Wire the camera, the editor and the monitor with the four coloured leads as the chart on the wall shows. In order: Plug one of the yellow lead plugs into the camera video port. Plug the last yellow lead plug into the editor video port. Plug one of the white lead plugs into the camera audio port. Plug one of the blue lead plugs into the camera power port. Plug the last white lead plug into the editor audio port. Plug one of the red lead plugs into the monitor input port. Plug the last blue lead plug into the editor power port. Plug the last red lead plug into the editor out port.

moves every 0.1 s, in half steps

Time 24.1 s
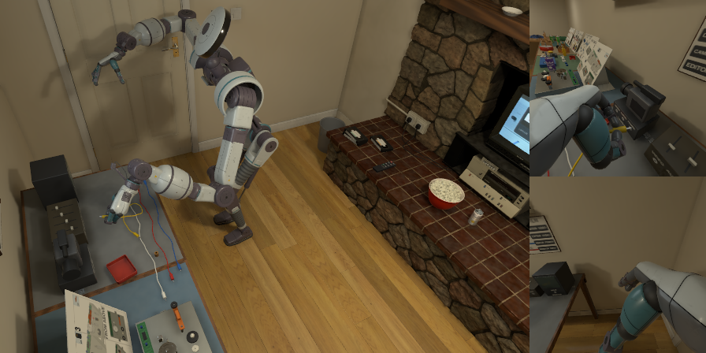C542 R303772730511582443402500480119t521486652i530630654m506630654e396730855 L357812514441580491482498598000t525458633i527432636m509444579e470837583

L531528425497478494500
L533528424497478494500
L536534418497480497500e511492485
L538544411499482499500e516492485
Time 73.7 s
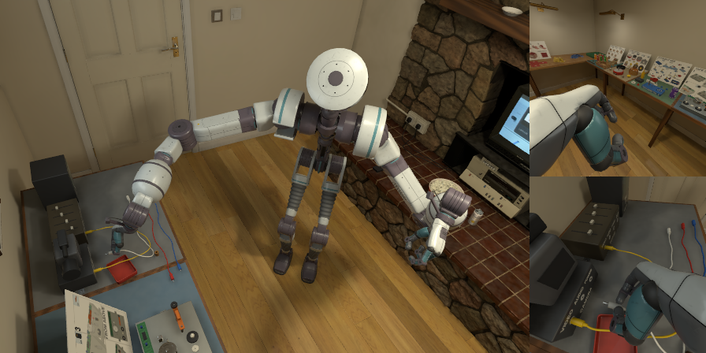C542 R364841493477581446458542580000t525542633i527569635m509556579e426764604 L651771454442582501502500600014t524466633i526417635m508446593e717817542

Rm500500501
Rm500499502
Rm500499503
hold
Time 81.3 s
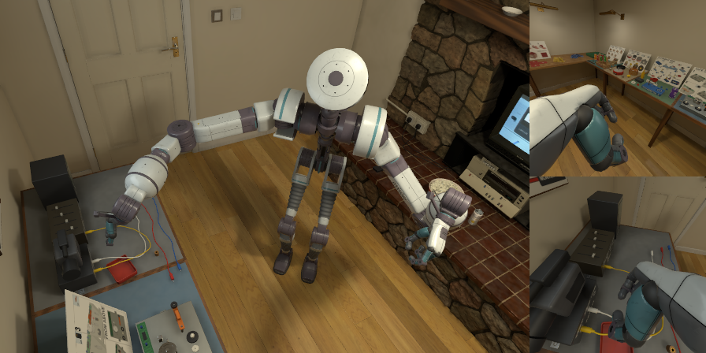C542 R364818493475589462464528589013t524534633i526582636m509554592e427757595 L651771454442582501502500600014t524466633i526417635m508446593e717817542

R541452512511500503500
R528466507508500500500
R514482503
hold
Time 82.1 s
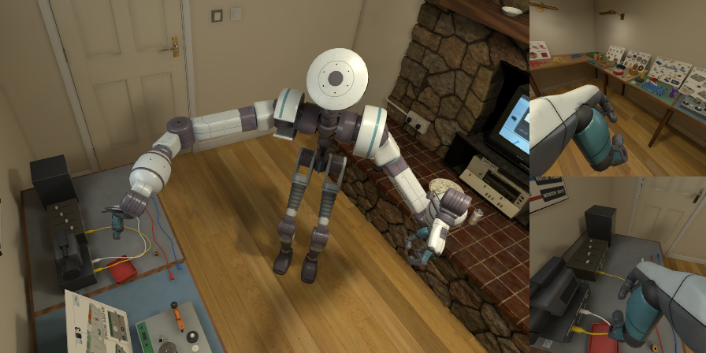C542 R370810495473591468464522591013t524534633i526582636m509554592e426754596 L651771454442582501502500600014t524466633i526417635m508446593e717817542

R511506500501490501500
R521512502501482501500
R530516503503474503500
R537520504503468503500
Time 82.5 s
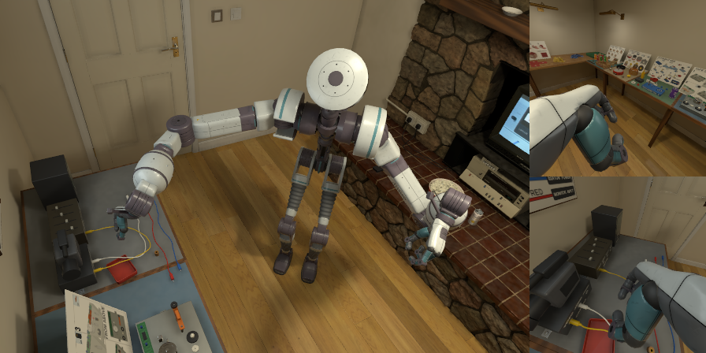C542 R373812495475591466456521587013t524534633i526582636m509554592e425754600 L651771454442582501502500600014t524466633i526417635m508446593e717817542

R542522505503464503500
R547524503503462503500
R548524505501460504500
R548526505501460504500
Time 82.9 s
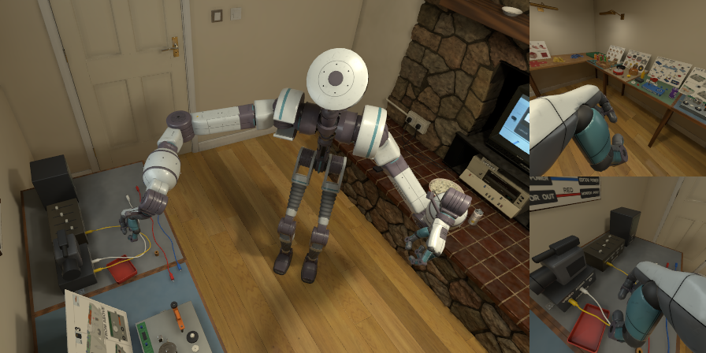C542 R383817496482591462432516572013t524534633i526582636m509554592e424755609 L651771454442582501502500600014t524466633i526417635m508446593e717817542

R548524505501460504500
R548524505501462504500
R549526503500462503500
R548526505500462503500
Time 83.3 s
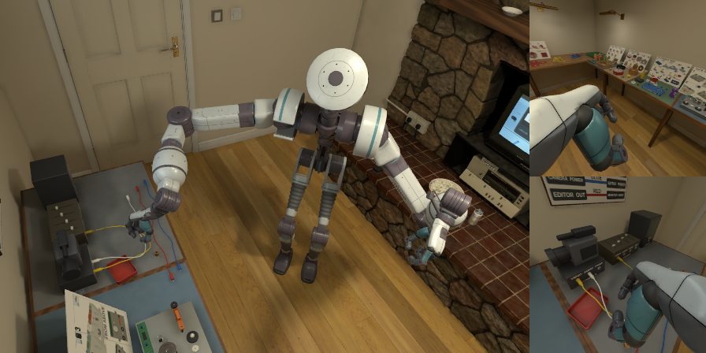C542 R392821497488591460417513554013t524534633i526582636m509554592e423754618 L651771454442582501502500600014t524466633i526417635m508446593e717817542

R549526503500460503500e497490538
R549526503498460504500e497488538
R551524502498460504500
R549526506498462504500
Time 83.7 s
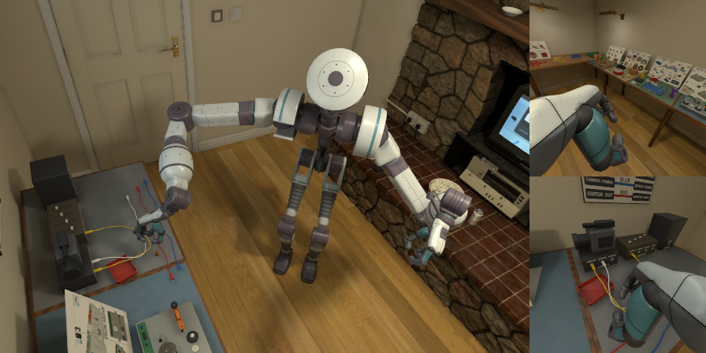C542 R402826497496591458405510530013t524534633i526582636m509554592e422753625 L651771454442582501502500600014t524466633i526417635m508446593e717818542

R549524503498462504500
R548526505497462503500
R549526503497460503500
R546526506496460504500
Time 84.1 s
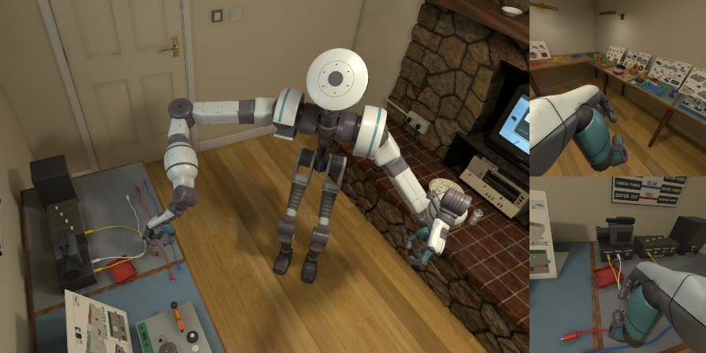C542 R414832498506590458400506500013t524534633i526582636m509554592e422752631 L651771454442582501502500600014t524466633i526417635m508446593e717817542

R547524503496460504500
R545524502496462504500
R544524503497462503500
R541522503496464501500
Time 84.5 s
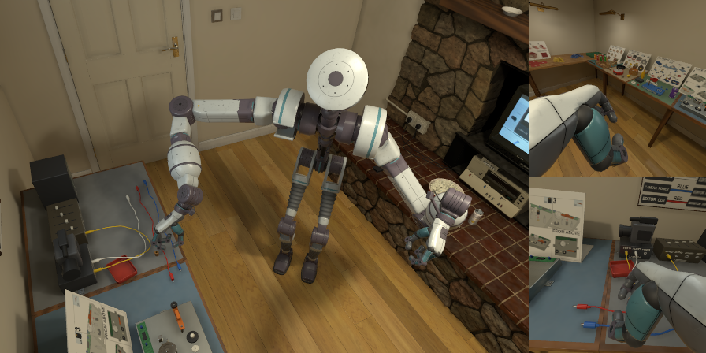C542 R423836498513590458403503477013t524534633i526582636m509554592e423752636 L651771454442582501502500600014t524466633i526417635m508446593e717818542

R535518503496468501500
R527516503496474501500
R517510501497482500500
R511508500497488500500
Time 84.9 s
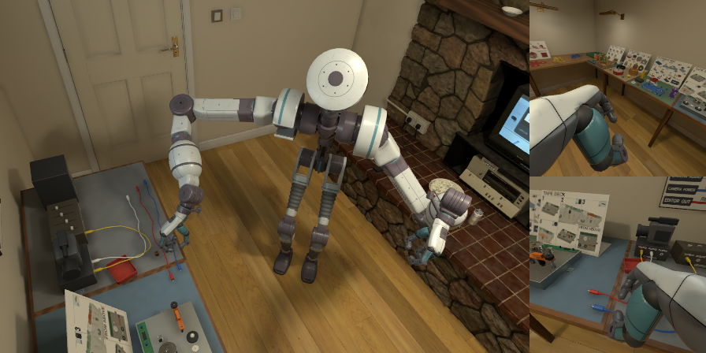C542 R430839499520589460410500457013t524534633i526582636m509554592e423751639 L651771454442582501502500600014t524466633i526417635m508446593e717817542

hold
hold
hold
hold
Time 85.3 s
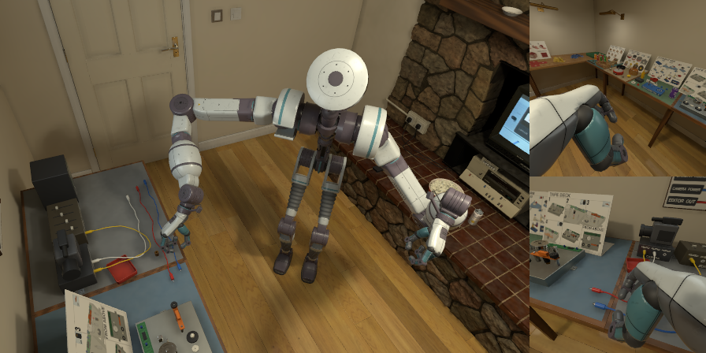C542 R431840499521589460411500453013t524534633i526582636m509554592e423751639 L651771454442582501502500600014t524466633i526417635m508446593e717817542

R502510485
R504522466
R508536449501502499500
R509540445e501530439
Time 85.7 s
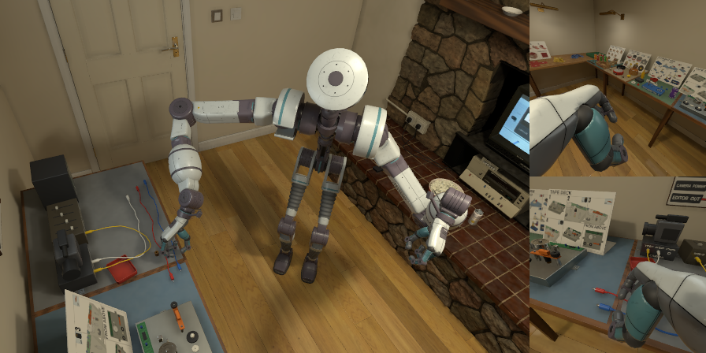C542 R432844493521589460411501454013t524534633i526582636m509554592e423755633 L651771454443582501502500600014t524466633i526417635m508446593e717817542

R507540458e502524449
R504534475e503520468
R502530493e502514482
R503524497499500501500
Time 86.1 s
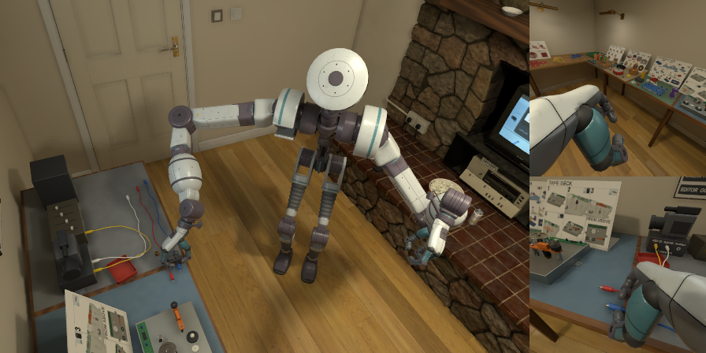C542 R433851487522589460411501454013t524534633i526582636m509554592e423759625 L651771454443582501502500600014t524466633i526417635m508446593e717817542

R500520500
R499520501
R499512501
hold
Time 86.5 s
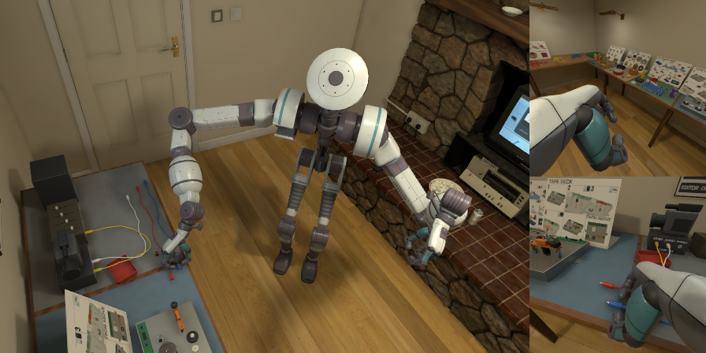C542 R433854487521589459411500454013t524534633i526582635m509554592e423760625 L651771454442582501502500600014t524466633i526417635m508446593e717817542

Ri499501500
hold
Rt500499501
R500506500
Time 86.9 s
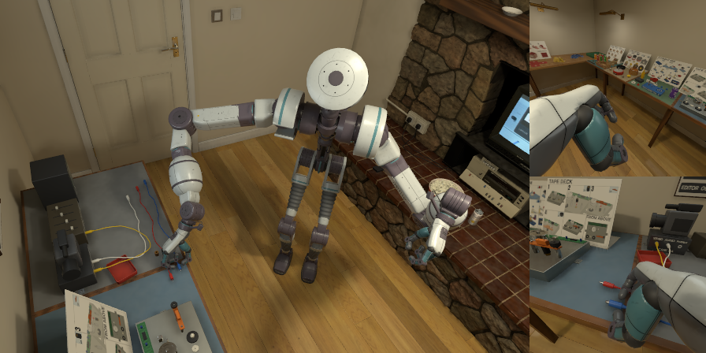C542 R433854487521589459411500454013t524535633i526582635m509554592e423760625 L651771454442582501502500600014t524466633i526417635m508446593e717817542

R500504500
R500502500t499502501i500498501
Rt500504501i501496501
Ri501495500
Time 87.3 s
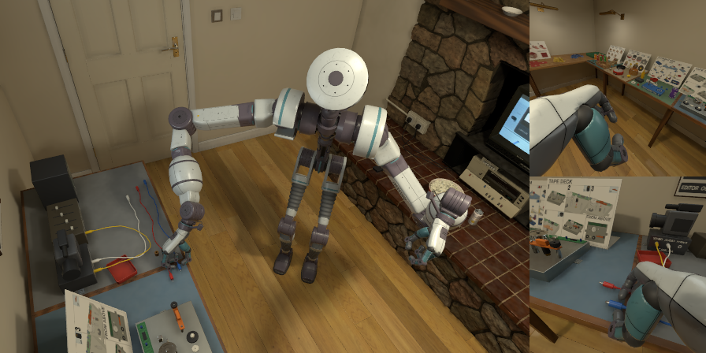C542 R433854487521589460411500454011t524536633i526580636m509554592e423760625 L651771454442582501502500600014t524466633i526417635m508446593e717817542

Rt500503500i501495500
Ri500495500
Rt499502500i500495500
Rt499502500i500495500
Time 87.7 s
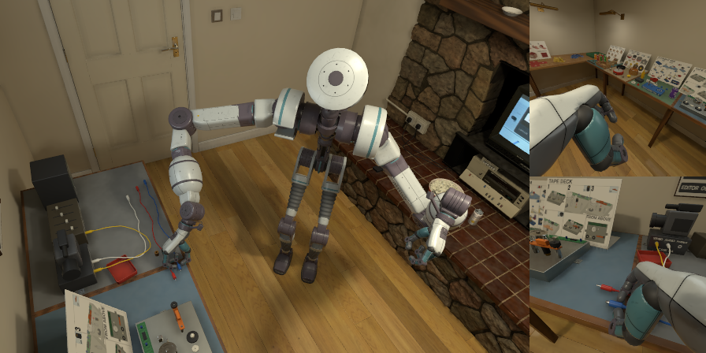C542 R433854487521589460411500454005t525539633i527574636m509554592e423760624 L651771454442582501502500600014t524466633i526417635m508446593e717817542

Rt500503500i501495500
Rt500504500i501495500
Rt500504500i501495500
Rt499502499i500497498
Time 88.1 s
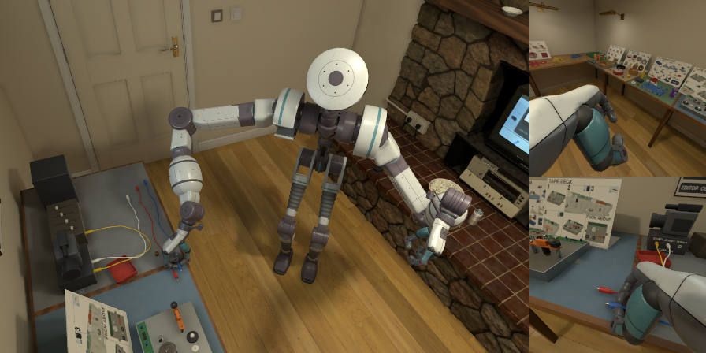C542 R433854487521589459411500454000t525542633i527569636m509554592e423760625 L651771454442582501502500600014t524466633i526417635m508446593e717817542

Rt500505498i501494497m500500497
Rt500508497i501492496m500499496
Rm500500496
R500500500m500500496
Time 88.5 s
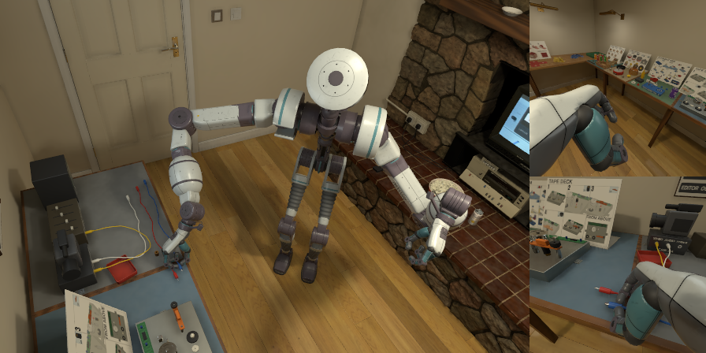C542 R433854487521589460411500454000t524542633i527568636m509553589e423760624 L651771454442582501502500600014t524466633i526417635m508446593e717817542

R500494500m500500496
R500488500m500500496
R500480500t501506498i501494497m500500496
R500474500t501504499i501496498m500500496
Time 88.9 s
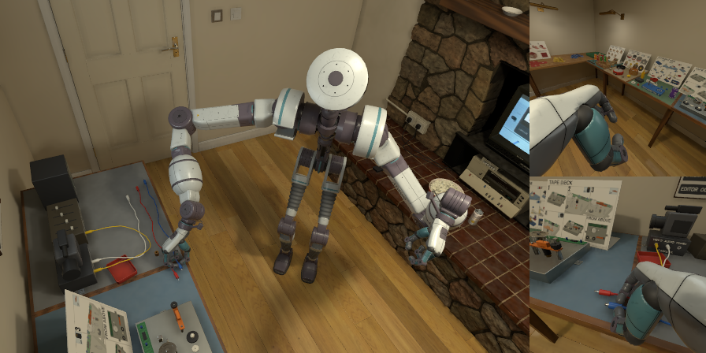C542 R433852487521589460411500454000t524542633i527568636m509554584e423759625 L651771454442582501502500600014t524466633i526417635m508446593e717817542

R499468499m500501497
R499466499
R500466500m500501500
R500472500
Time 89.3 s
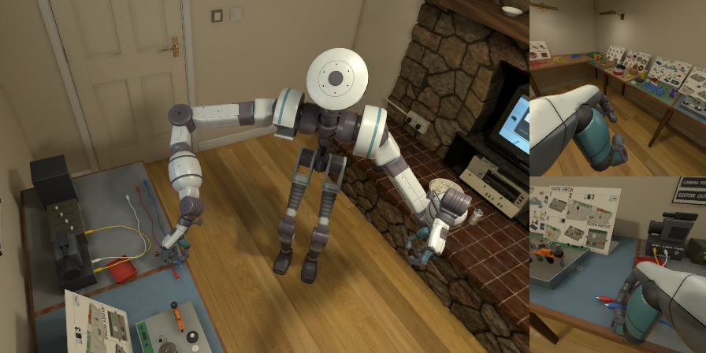C542 R433845487521589459411500454000t524542634i528568636m509555581e423757627 L651771454442582501502500600014t524466633i526417635m508446593e717817542

R500482500
R500490500
hold
hold
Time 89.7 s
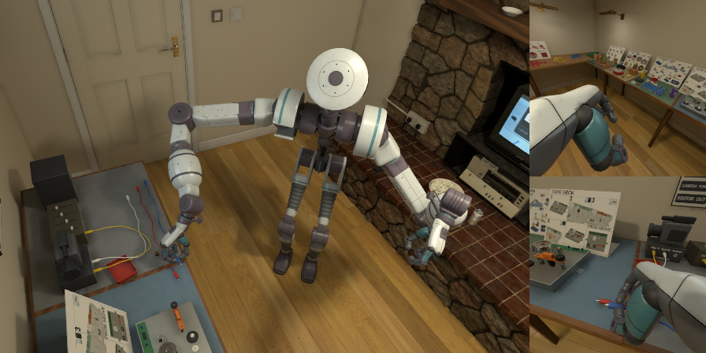C542 R433843487521589460411500454000t524542634i528568636m509555581e423756628 L651771454442582501502500600014t524466633i526417635m508446593e717817542

hold
R486486499500502500500
R469470502500506500500
R450452502500508500500t501505498
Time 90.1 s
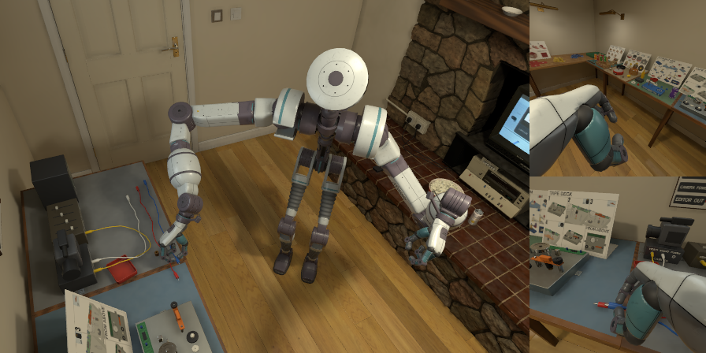C542 R430840487520589459410500456000t524542634i528568636m509555581e423755629 L651771454442582501502500600014t524466633i526417635m508446593e717817542

R443444503500510500500
R436440504500512500500t501504498
R435442506500512500500
R430446507500516500500
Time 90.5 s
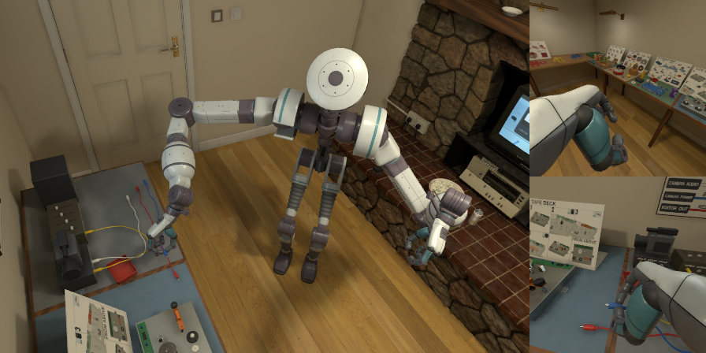C542 R418829488517589458407500463000t524542634i528568636m509555581e422752632 L651771454442582501502500600014t524466633i526417635m508446593e717817542

R429454511501520501500
R424464515501524501500
R423474517501526501500e499486501
R423488519500530500500
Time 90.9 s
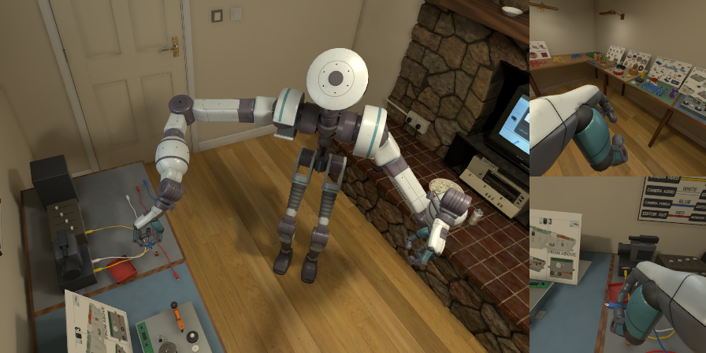C542 R402821491511589456403500477000t524542634i528568636m509555581e422749634 L651771454442582501502500600014t524466633i526417635m508446593e717817542

R428494520500530500500t501505498
R434504523501532501500i501495497
R435508521501532501500t501506498i501494497m500501499
R438510521500532503500t501507497m500501498
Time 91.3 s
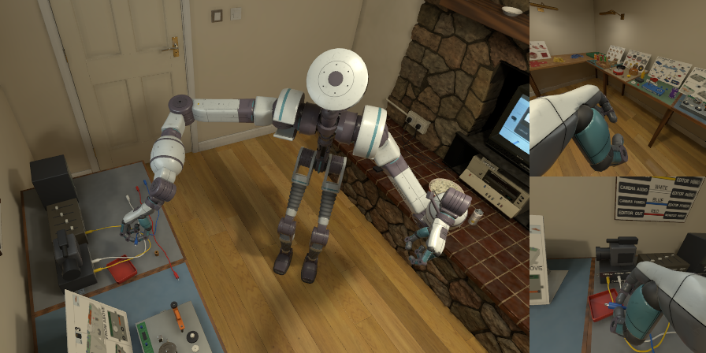C542 R388821495501589455400501499000t524542634i528568636m509555581e422749633 L651771454442582501502500600014t524466633i526417635m508446593e717817542

R438510521500530503500t501506497
R438510521501530501500t501507497i501493497
R438510521500532500500t501506498i501494497m500500499
R444510519500532500500
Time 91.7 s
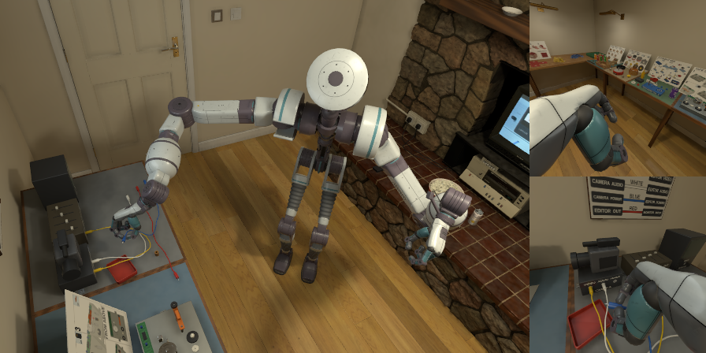C542 R375823499492589455402501520000t524542634i528568636m509556579e422751630 L651771454442582501502500600014t524466633i526417635m508446593e717817542

R450508516500532497500t501507497i501493496
R463504510498532491500t501508497i501492496
R477502505495534486500t501507497i501493496
R484506504494536484500t501508497
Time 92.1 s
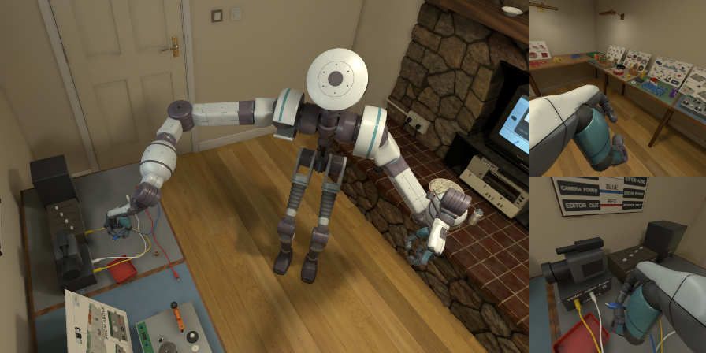C542 R367824502487589456409507541000t524542634i527568636m509556579e422752625 L651771454443582501502500600014t524466633i526417635m508446593e717817542

R483512502492536486500
R483520502491536484500
R483526502488536484500e503506473
R483534505488536484500
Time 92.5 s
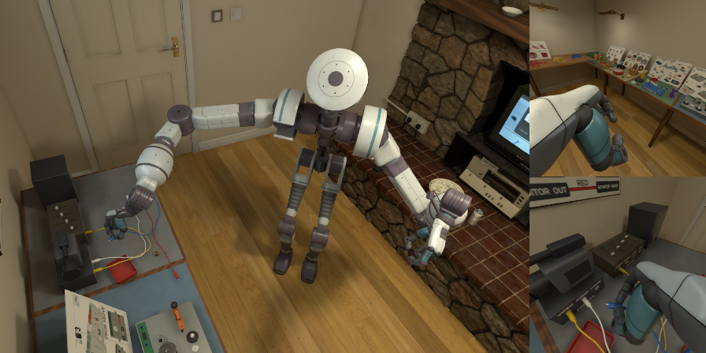C542 R364828502486587453424521561000t524542634i527568636m509556579e423754619 L651771454443582501502500600014t524466633i526417635m508446593e717817542

R483538502488536487500
R484546504488536487500
R486548502486536488500
R486550505486532491500
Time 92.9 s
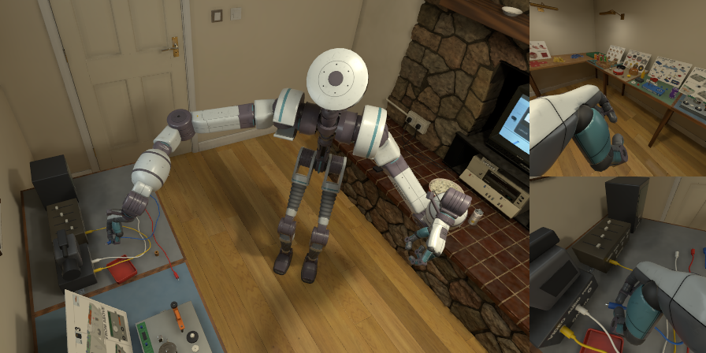C542 R360836503482584448443534575000t524542634i527568636m509556579e424758614 L651771454442582501502500600014t524466633i526417635m508446593e717817542

R487546504488528492500
R491536502490520495500
R496526501493514495500t501507497
R499514501
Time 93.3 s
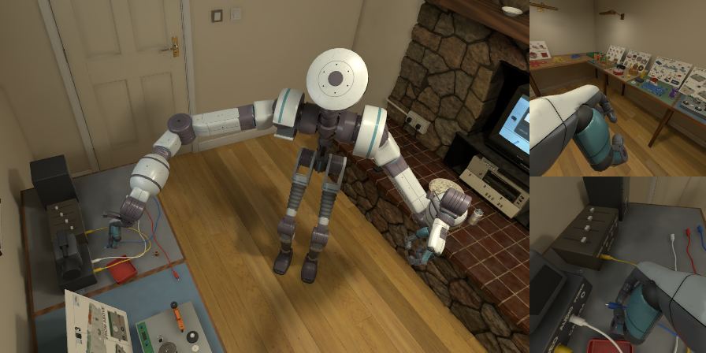C542 R358844503477581446457542580000t524542634i527568636m509556579e424761612 L651771454442582501502500600014t524466633i526417635m508446593e717817542

Rt501505497i501495497
Rt501504498i501496498m500500501
hold
Rm500499502
